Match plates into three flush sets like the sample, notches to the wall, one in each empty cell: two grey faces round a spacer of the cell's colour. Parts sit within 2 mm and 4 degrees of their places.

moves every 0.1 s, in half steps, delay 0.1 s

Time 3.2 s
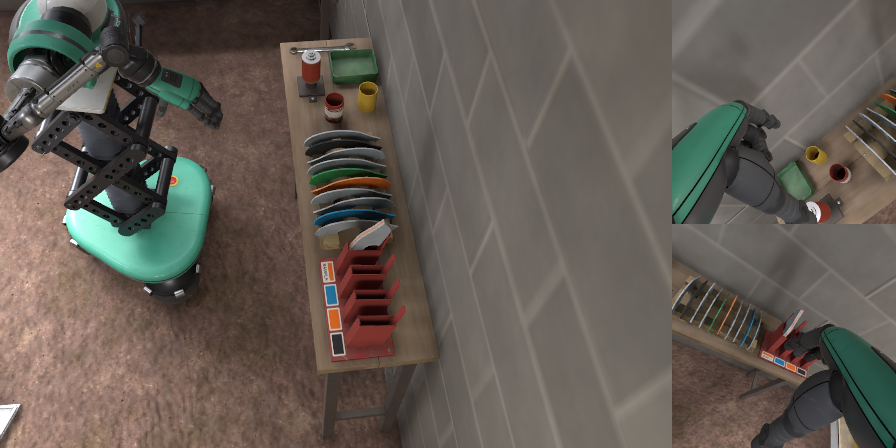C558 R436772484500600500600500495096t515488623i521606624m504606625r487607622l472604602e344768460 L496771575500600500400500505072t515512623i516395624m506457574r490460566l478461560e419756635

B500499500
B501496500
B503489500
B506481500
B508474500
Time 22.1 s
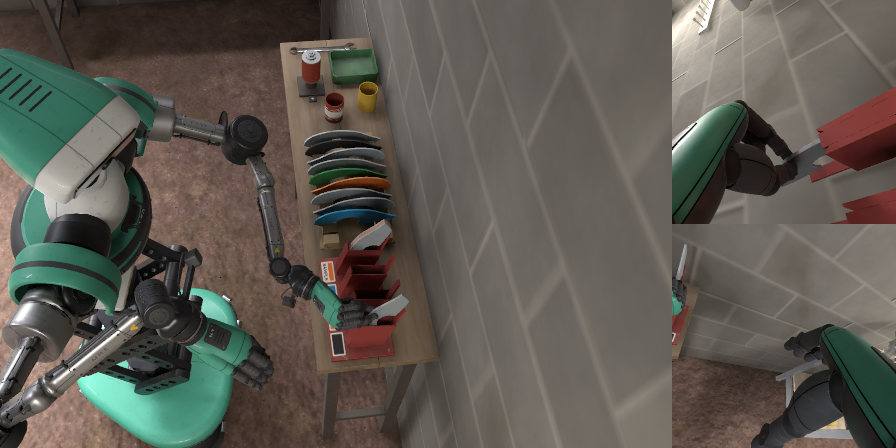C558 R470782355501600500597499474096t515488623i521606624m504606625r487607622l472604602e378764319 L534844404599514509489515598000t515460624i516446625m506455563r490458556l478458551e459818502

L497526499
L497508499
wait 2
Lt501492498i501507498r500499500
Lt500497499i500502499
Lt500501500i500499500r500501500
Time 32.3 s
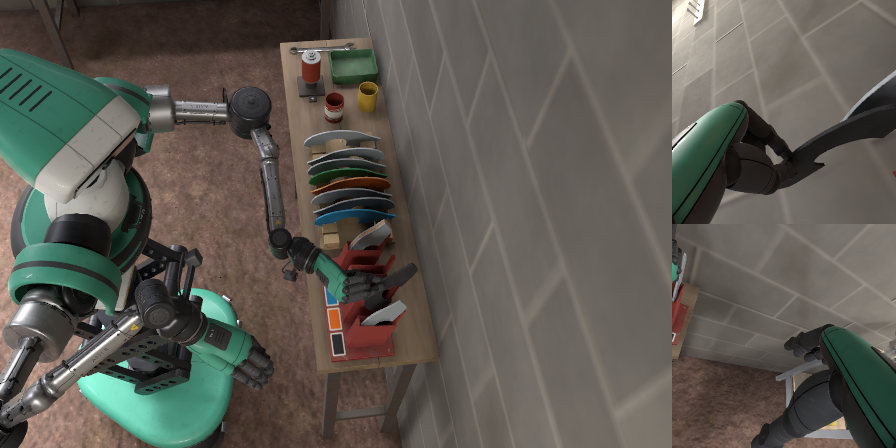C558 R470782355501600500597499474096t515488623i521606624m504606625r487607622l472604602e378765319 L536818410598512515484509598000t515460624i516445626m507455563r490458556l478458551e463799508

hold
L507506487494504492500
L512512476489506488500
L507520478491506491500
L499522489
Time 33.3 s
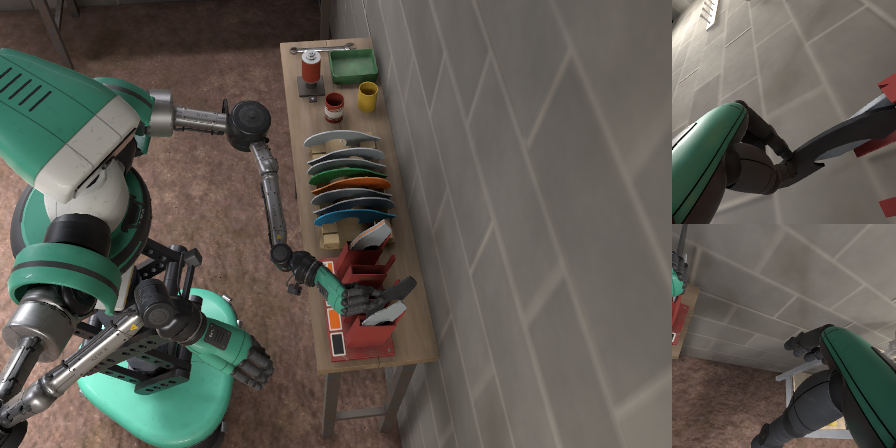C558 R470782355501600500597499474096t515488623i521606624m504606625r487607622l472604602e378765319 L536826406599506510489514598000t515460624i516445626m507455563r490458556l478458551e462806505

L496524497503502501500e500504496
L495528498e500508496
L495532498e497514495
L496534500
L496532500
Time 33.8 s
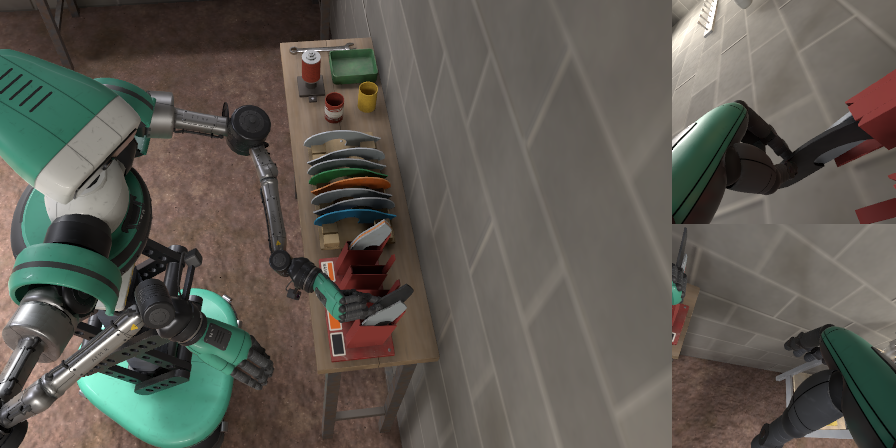C558 R470782355501600500597499474096t515488623i521606624m504606625r487607622l472604602e378765319 L536834406599506510490512599000t515460624i516445626m507455563r490458556l478458551e461810504

L495534498498502501500t503490497r500499499
L495532498
L496518500
L497506499
hold
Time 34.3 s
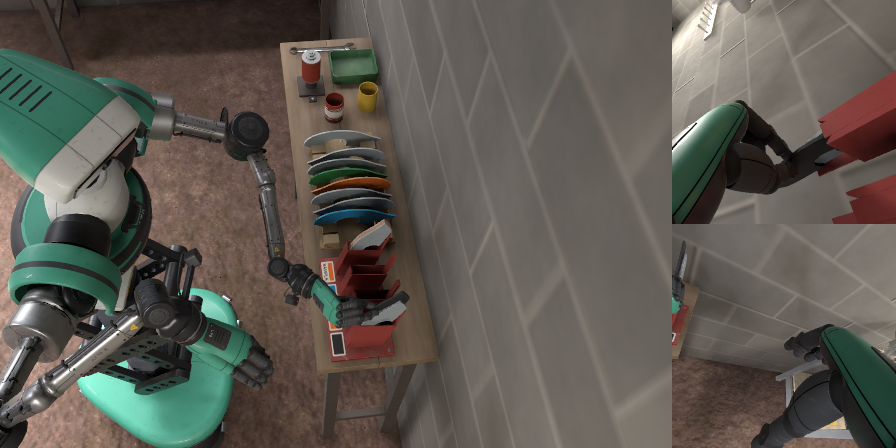C558 R469782355501600500597499474096t515488623i521606624m504606625r487607622l472604602e378765319 L534840405599506509490513599000t515460625i516445626m507455563r490457556l478458551e460814503

hold
Lt501495498i501506498
Lt500499500i500499500
Lt500501500
Lt500501500i500498500
Lt500502500i500498500
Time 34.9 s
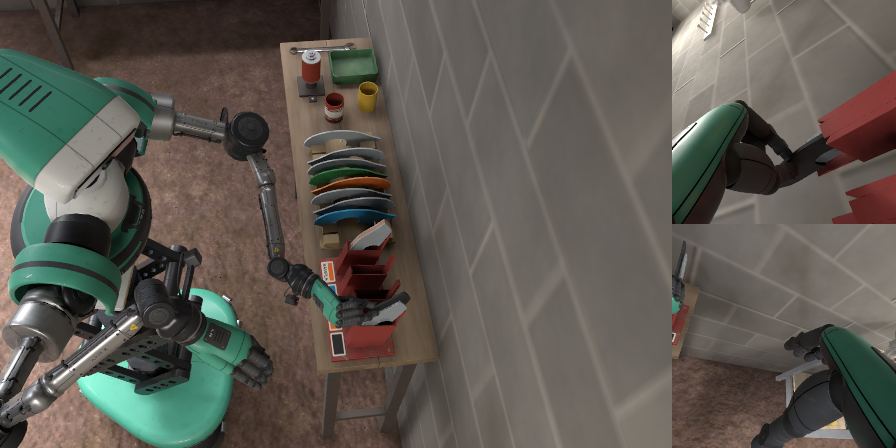C558 R469782355501600500597499474096t515488623i521606624m504606625r487607622l472604602e378765319 L534840405599507509490513599000t515462625i516444626m507455563r490457556l478458551e460814503

Lt500502500i499497500
Lt500506500i499493500m500501504r500501504l500501503
Li499492500r500501503
Lt500503500i499493500m500501508r500502507l501502506
L500500500i500498500m500500505r500501504l501501503
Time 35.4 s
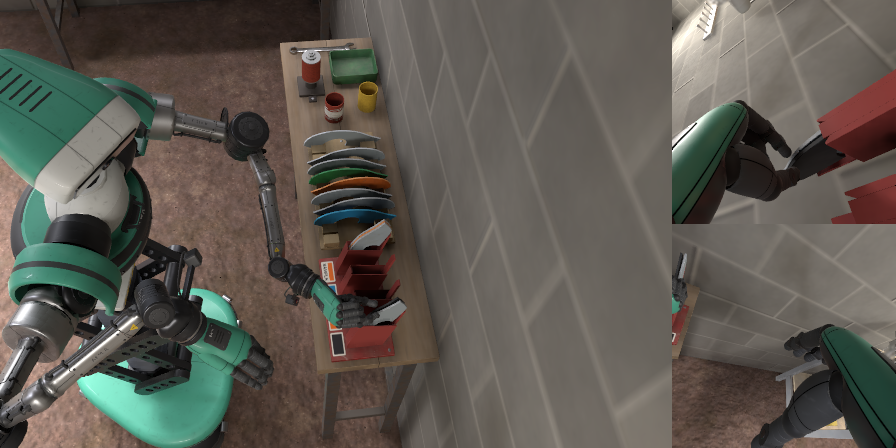C558 R470782355501600500597499474096t515488623i521606624m504606625r487607622l472604602e378765319 L535840405599507509490513599006t515468625i515437625m507457567r490459560l478460554e460814503

Li500501500
Li500503500m500500502r500500502l500500502
L489498501497498499500m500500502r500500502
L470496502495496498500r500500502
L455494513487492498500m499500502r500500502l501500502e494512514
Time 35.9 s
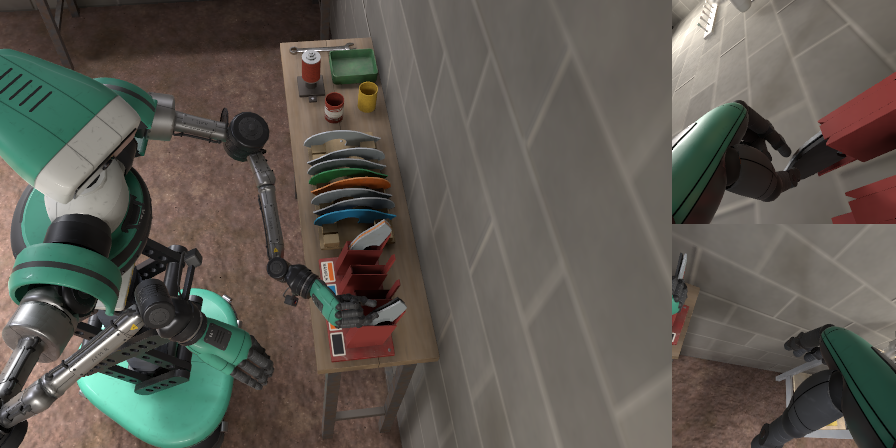C558 R470782355501600500597499474096t515488623i521606624m504606625r487607622l472604602e378765319 L532840406599506510489515598005t515468625i515438625m507457572r490459564l478461558e460815504

L453494527476486497500m499500502
L462492543462478497500
L474492554453472497500r500501501
L483492561448468496500
L486494564447468494500e479538502
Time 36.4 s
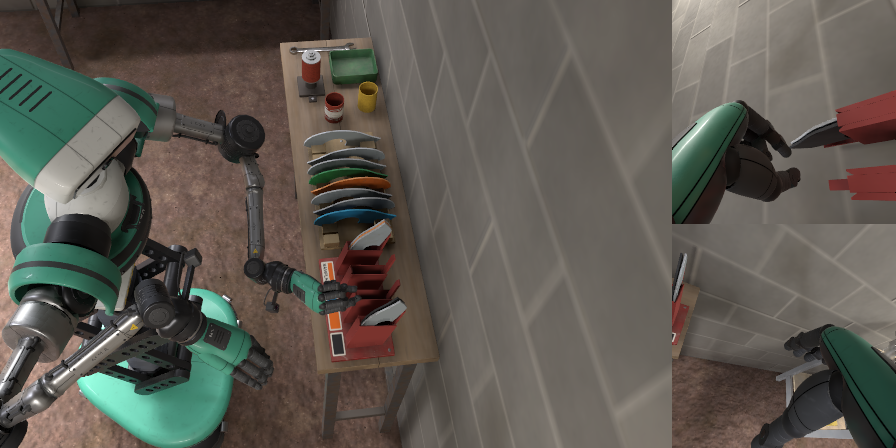C558 R470782355501600500597499474096t515488623i521606624m504606625r487607622l472604602e378765319 L523838417596510526472546584005t515468625i515439625m506457574r490460566l479461559e455824508

L489494565447468494500
L491492564445466495500
L491494564446466497500
L492496565446466497500
L494498566445466495500e483524493
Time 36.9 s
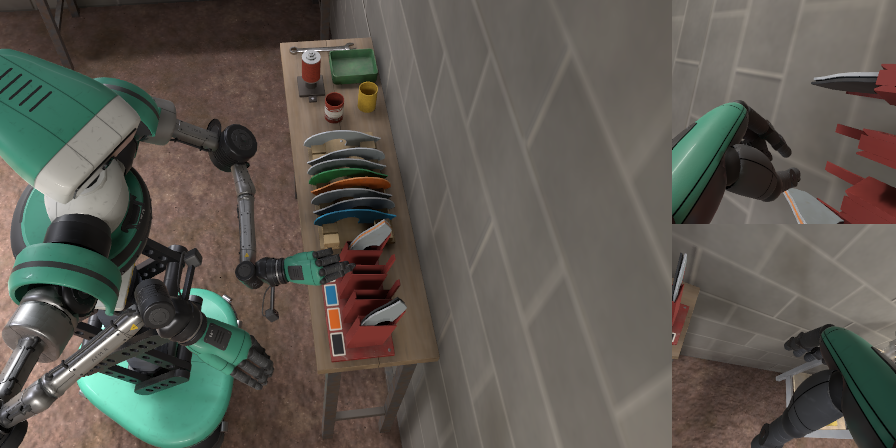C558 R470782355501600500597499474096t515488623i521606624m504606625r487607622l472604602e378765319 L520838435586525544455579543005t515468625i515439625m506457574r490460566l479461559e449833508

L496498565445466495500
L498500564445466495500
L498504564446468497500e467540488
L500506564446468497500e453550484
L501508565446466497500e459542483
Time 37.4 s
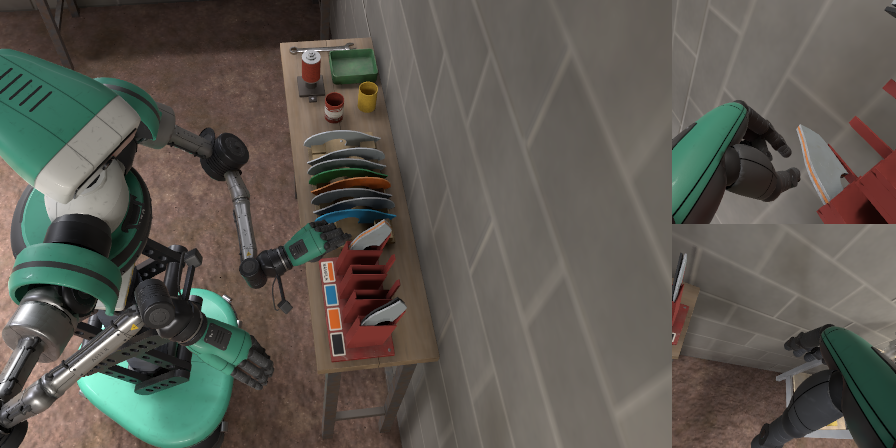C558 R470782355501600500597499474096t515488623i521606624m504606625r487607622l472604602e378765319 L519839452573546550454588487005t515468625i515439625m506457574r490460566l479461559e442841505

L502510567447466494500
L503514566447466494500
L506516567446468497500
L507518564446468497500
L507520564446468497500
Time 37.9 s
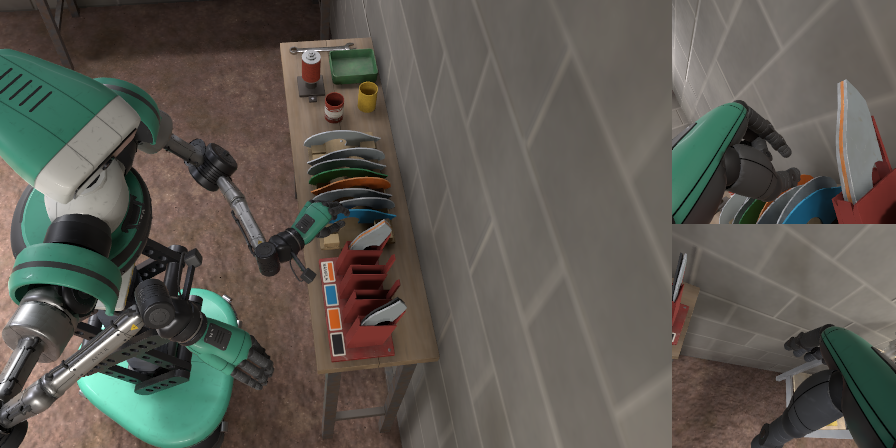C558 R470782355501600500597499474096t515488623i521606624m504606625r487607622l472604602e378765319 L519843467563565544466573440005t515468625i515439625m506457574r490460566l479461559e437846504

L507522564448468496500
L508524566448468496500
L510526565446468497500e487508498
L510526562449468498500e490506498
L508526559453470497500
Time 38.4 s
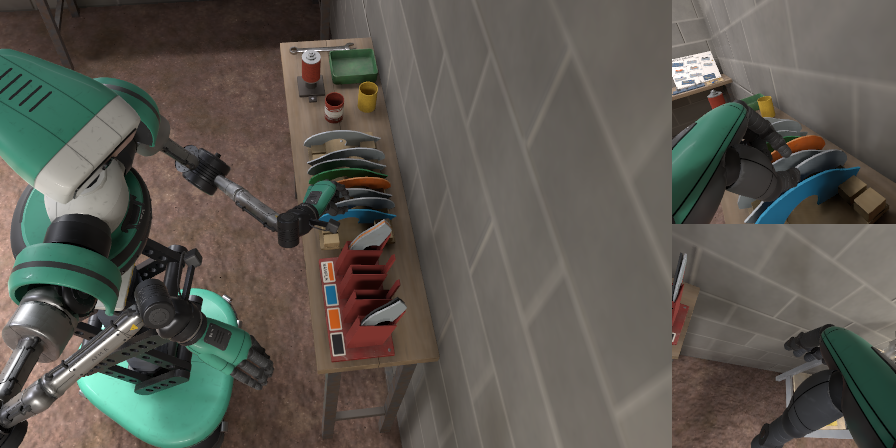C558 R470782355501600500597499474096t515488623i521606624m504606625r487607622l472604602e378765319 L521851485555580523494532405005t515468625i515439625m506457574r490460566l479461559e432849502

L507526551458474497500e492506502
L507526544464478496500e495504507
L505526536471484497500e494504506
L502528526479488500500e490506503
L501522515488492499500
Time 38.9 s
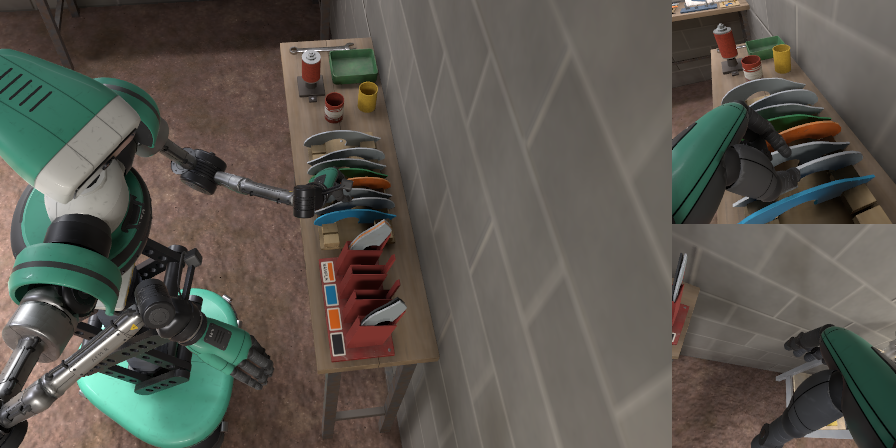C558 R470782355501600500597499474096t515488623i521606624m504606625r487607622l472604602e378765319 L522858495554584508512502401005t515468625i515439625m506457574r490460566l479461559e430851503

hold
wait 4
L500498500
hold
hold
hold
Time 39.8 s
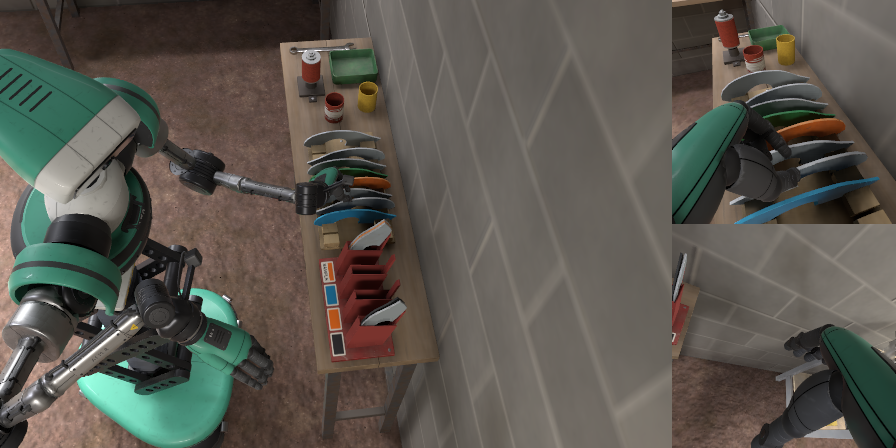C558 R470782355501600500597499474096t515488623i521606624m504606625r487607622l472604602e378765319 L523860495554584507513500401005t515468625i515439625m506457574r490460566l479461559e430851503

L498520501
L496540502
L496544502
L498536501
L500524500
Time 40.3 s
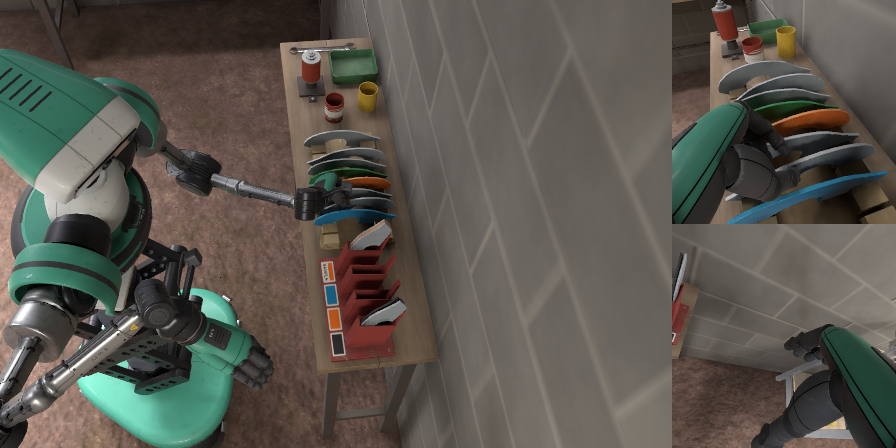C558 R470782355501600500597499474096t515488623i521606624m504606625r487607622l472604602e378765319 L522867495554584508514500401005t515468625i515439625m506457574r490460566l479461559e427853503

L498516501
L498508501
hold
hold
hold
Lt500493499i501505500
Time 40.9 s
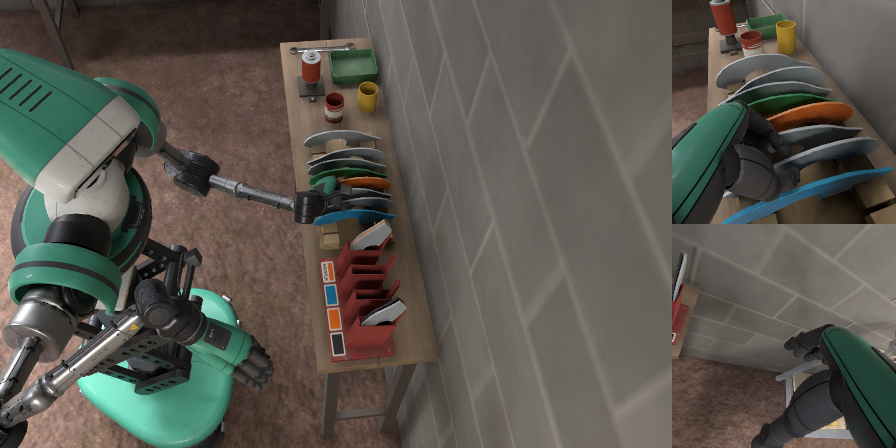C558 R470782355501600500597499474096t515488623i521606624m504606625r487607622l472604602e378765319 L522870496554584507514500401005t515468625i515439625m506457574r490460566l479461559e426853503

hold
Li501505500
Lt500496500i500505500
Li500505500
Lt500499500i500503499
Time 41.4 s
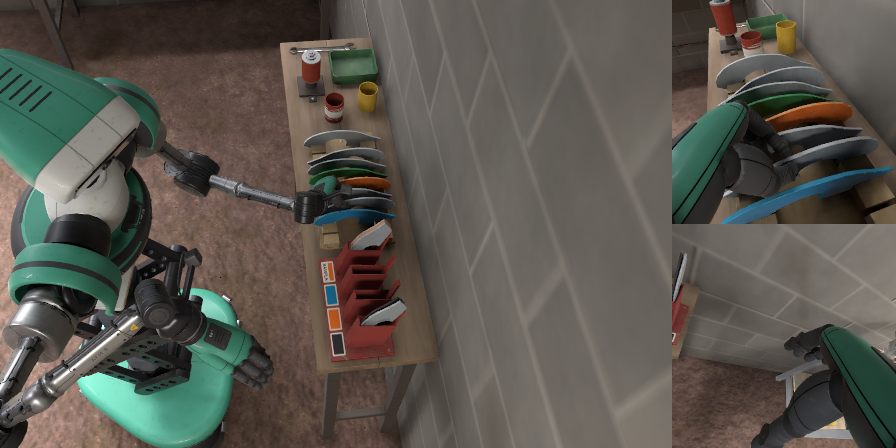C558 R470782355501600500597499474096t515488623i521606624m504606625r487607622l472604602e378765319 L522870496554584507514500401000t515461624i516444626m506457574r490460566l479461559e426853503

Lt500495498i501506497m500500499r500499498l500500499
Lt501490496i502509496m501500497r500500497l500500497
L500490500
L500472500t501490497i502509497m500500497r500500497
L502448499500502500500m500500497r500500497l501499498
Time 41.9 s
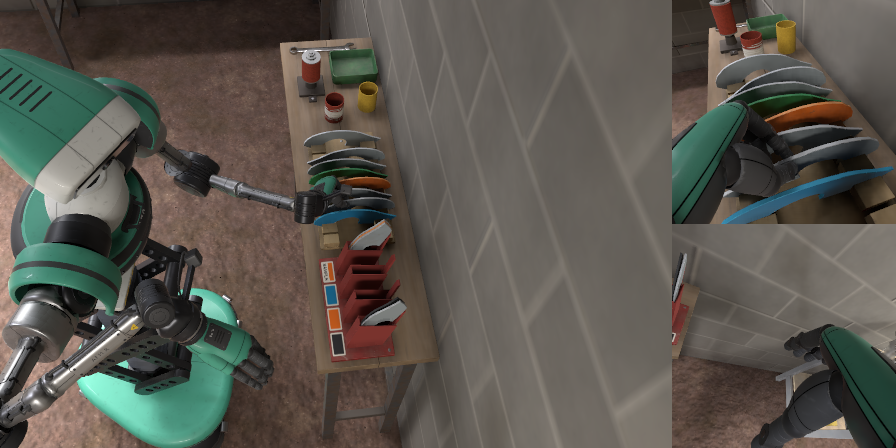C558 R470782355501600500597499474096t515488623i521606624m504606625r487607622l472604602e378765319 L522869496554584507514500401000t515460624i517445625m507457571r490460563l479461557e427853503

L504430495502506499500i501510497m500500497l501499498
L511410490509512500500m500500497r500500497l501499498e535478506
L516394483516518501500m500500497l500500498e546468510
L521384475523526501500e553462510
L524380469529534503500m500500497r500499497l500500498e553456510
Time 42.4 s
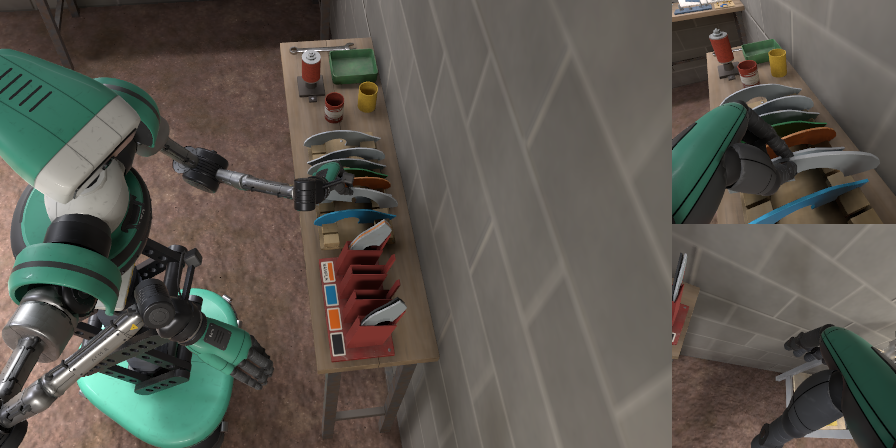C558 R470782355501600500597499474096t515488623i521606624m504606625r487607622l472604602e378765319 L524850494554584508505506400000t515460624i516445626m506457567r490460560l479460554e433849504

L523386463531540504500e549456512
L521396457536544504500
L516418453538548503500m500499498r500499499l500499499
L511438451538548503500
L505458450538548503500
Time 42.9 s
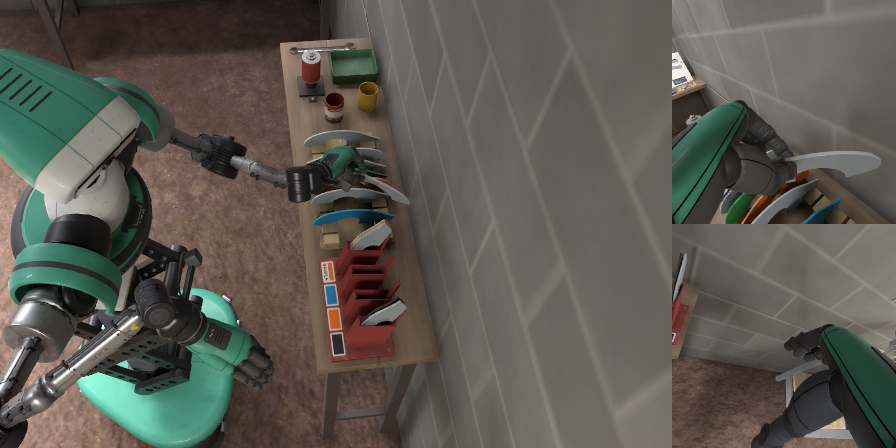C558 R470782355501600500597499474096t515488623i521606624m504606625r487607622l472604602e378765319 L530821483556582513466537413000t514460624i516445626m506456563r490459557l478459552e446837508

L502470449538548503500r499499499
L502474449536548504500
L501474447536548504500e509482525
L503470446538548503500e513478525
L503468446538546503500e514474522
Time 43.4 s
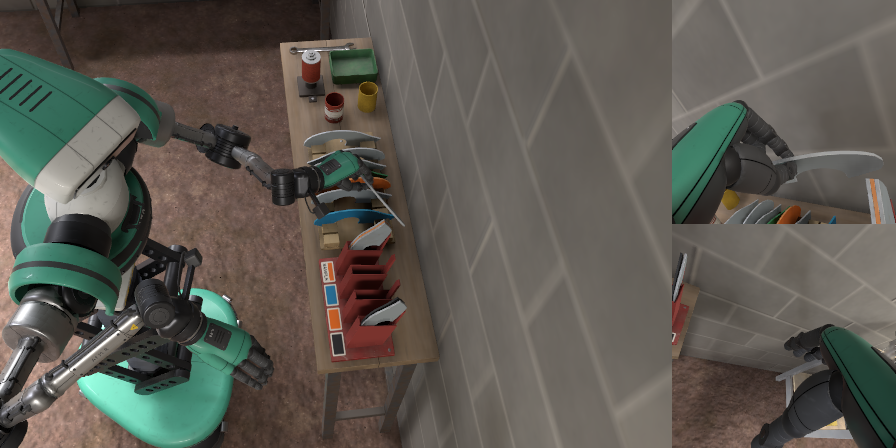C558 R470782355501600500597499474096t515488623i521606624m504606625r487607622l472604602e378765319 L531813469559579516435559452000t514460624i516445626m506455563r490458556l478459551e448833514

L503470446536546504500
L503474446536548504500
L502484444536548504500
L500490444536548504500
L499498442536548504500
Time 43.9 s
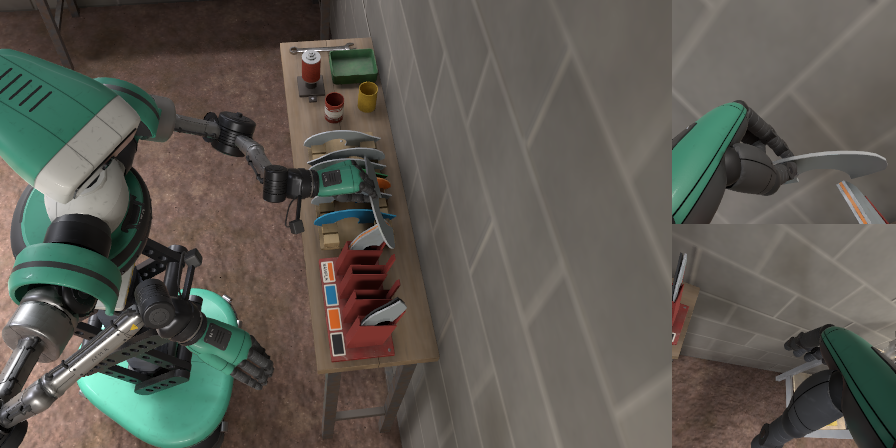C558 R470782355501600500597499474096t515488623i521606624m504606625r487607622l472604602e378765319 L532807455564575517423564504000t515460624i516445626m506455563r490458556l478459551e451827517

L498504440536548504500
L498512440536548504500e510474515
L498514440536548504500
L498516440536548504500
L500516439536548504500
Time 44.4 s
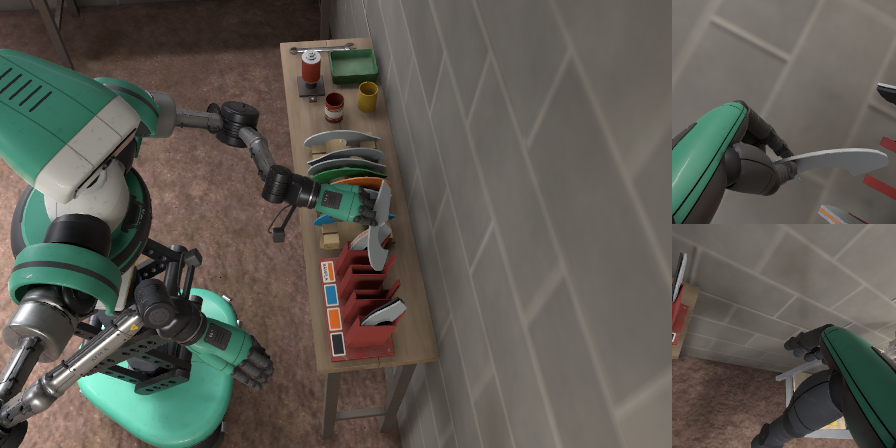C558 R470782355501600500597499474096t515488623i521606624m504606625r487607622l472604602e378765319 L532809439568572514434551555000t515460624i516445626m506455563r490458556l478459551e454820519

L501516438536548504500
L500516436536548504500
L500518436534546505500
L502518440531542504500
L505516445527536504500
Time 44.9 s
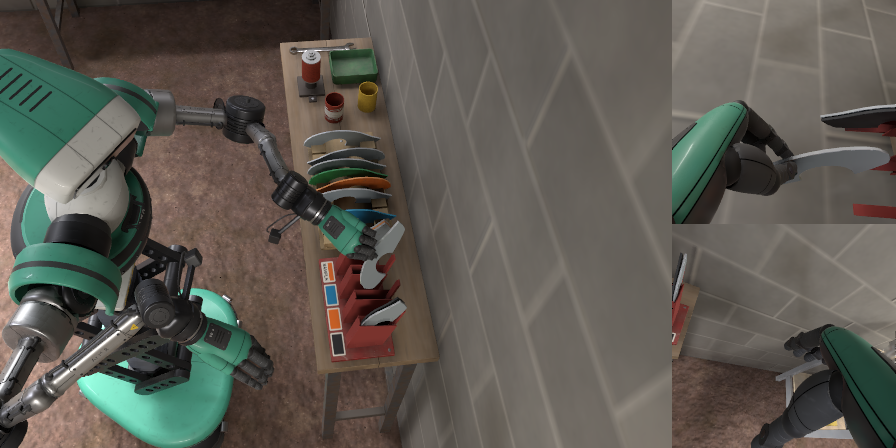C558 R470782355501600500597499474096t515488623i521606624m504606625r487607622l472604602e378765319 L532813423570570509464525590000t515460624i516445626m506455563r490458556l478459551e459811514

L508514455524530503500
L514510463517524502500
L521508471512516501500
L517506482507508501500
hold
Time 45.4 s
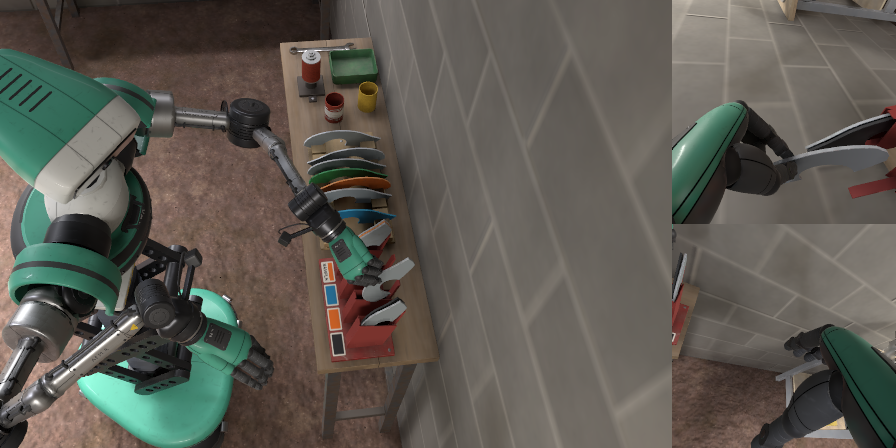C558 R470782355501600500597499474096t515488623i521606624m504606625r487607622l472604602e378765319 L536817413571571506484508598000t515460624i516445626m506455563r490458556l478459551e462806506

L501500497
Lt503491496r500499500
hold
L501502497495500498500
L503504492487500498500
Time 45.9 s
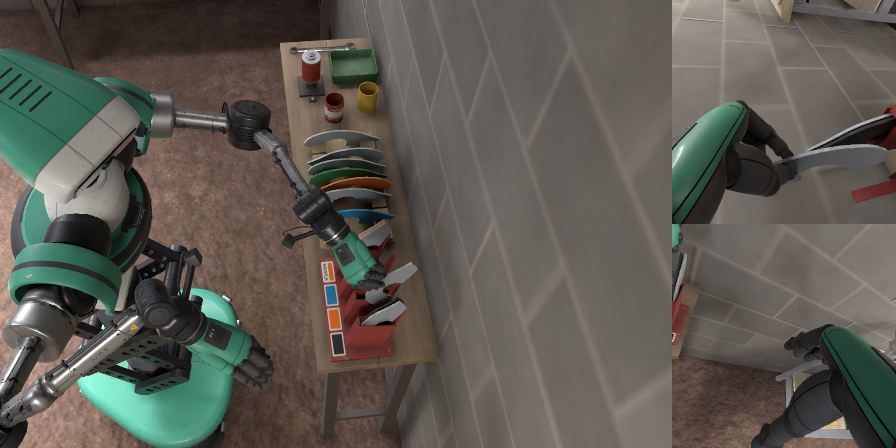C558 R470782355501600500597499474096t515488623i521606624m504606625r487607622l472604602e378765319 L536817412571571505484508598000t516460624i516446626m506455563r490457556l478459551e462806505

L504508486482500496500
L505508484481500494500
L501512486486500494500
L498516492
L495522496
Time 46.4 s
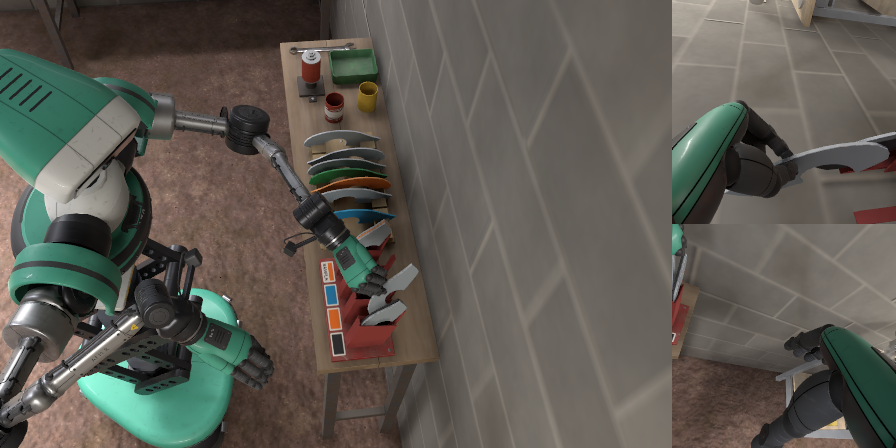C558 R470782355501600500597499474096t515488623i521606624m504606625r487607622l472604602e378765319 L537819408573568496485522596000t516460624i516446626m506455563r490457556l478459551e461812506

L496524497503500501500t501491497
L496526497
L496524497505502502500
L497524495507502501500
L499522494507502501500
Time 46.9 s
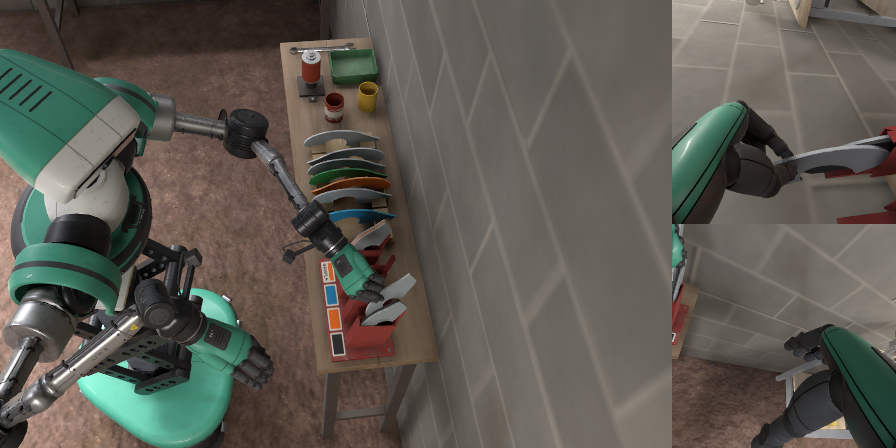C558 R470782355501600500597499474096t515488623i521606624m504606625r487607622l472604602e378765319 L536826407573569498486519597000t515460624i516446626m506455563r490457556l478459551e460813505

L497524495504502500500
L495528498
L494532501500502500500e495510507
L495534503e496512509
L494534501e495514507
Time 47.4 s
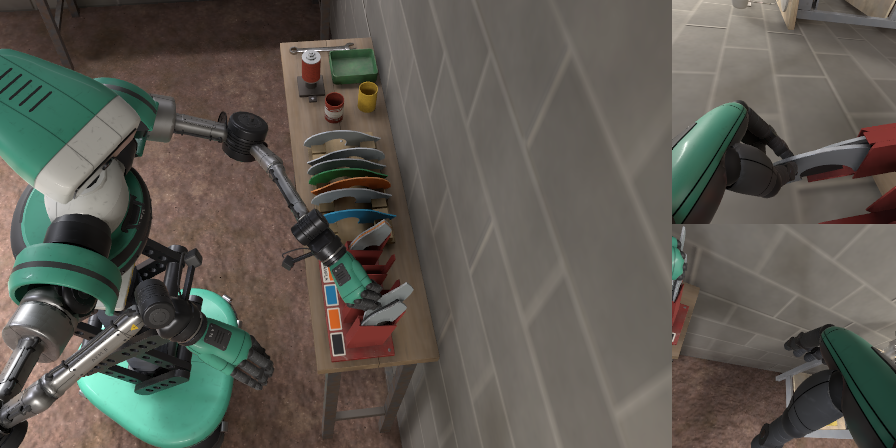C558 R470782355501600500597499474096t515488623i521606624m504606625r487607622l472604602e378765319 L535833406573569498487516598000t515461624i516446626m506455563r490457556l478459551e459816505

L494536501
L496524500
hold
L501506502500500500500
L503502501
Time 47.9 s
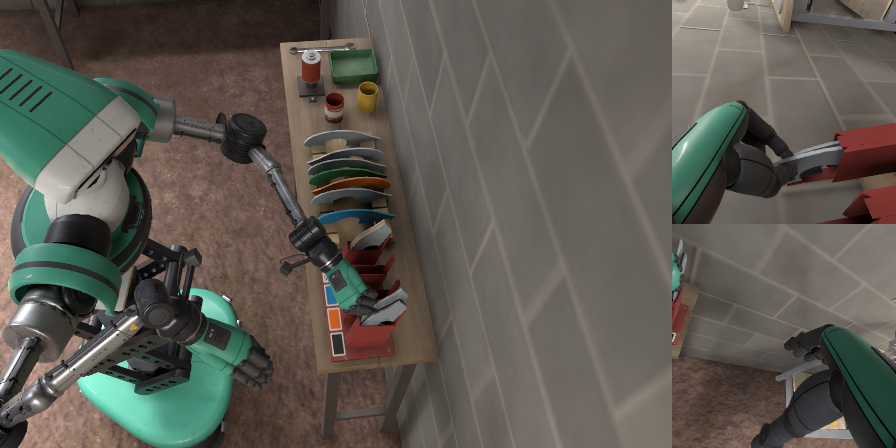C558 R469782355501600500597499474096t515488623i521606624m504606625r487607622l472604602e378765319 L534839406573569498487517598000t515461624i516446626m506455563r490457556l478459551e458818506

hold
Lt501495499i501505499
Lt500499500i500499500
Lt500501500
Lt500501500i499498500
Lt500502500i499497500
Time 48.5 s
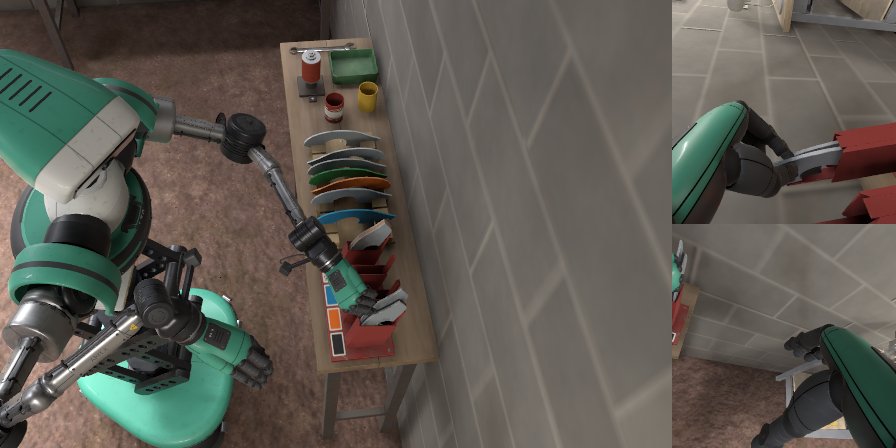C558 R469782355501600500597499474096t515488623i521606624m504606625r487607622l472604602e378765319 L534839406573569498487517598000t515463624i516445626m506455563r490457556l478459551e458819506

Lt500502500i499496500
Lt500505500i499492500m500501504r500501502l500501501
Lt500504500i499491500r500502506l501502505
Li499491500m500501508r500501505l500501504
Lr500501503l500501503
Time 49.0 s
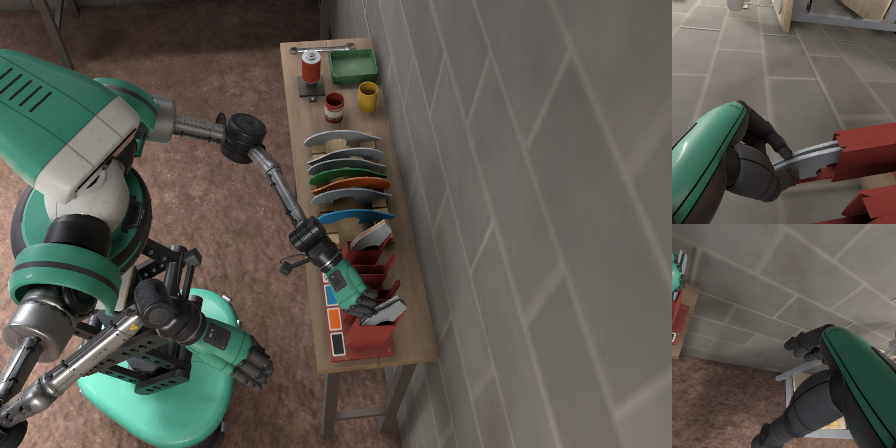C558 R469782355501600500597499474096t515488623i521606624m504606625r487607622l472604602e378765319 L534840407573569498487517598005t515467624i516439625m507456566r490459560l478460554e458819506

Li500500501m500499504r500500502l500500502
L498496501i500503500m500500502r500500502
L497494504i500504500m500500502r500500503l501500502
L496490509
L496492514m500500502r500500502l501500502
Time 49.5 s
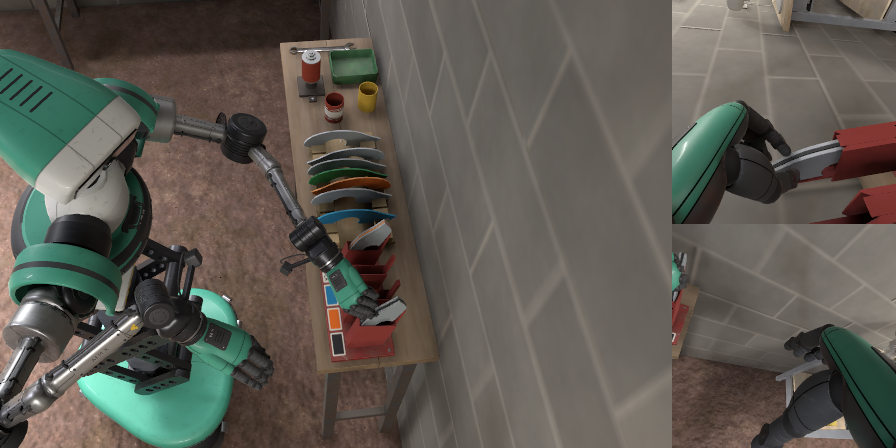C558 R470782355501600500597499474096t515488623i521606624m504606625r487607622l472604602e378765319 L534839407573569498487517598006t515468624i515438625m507457572r490459564l478460558e458818506

L497496515
L500504513r500501501
L506508508r500501501
L511510503
hold
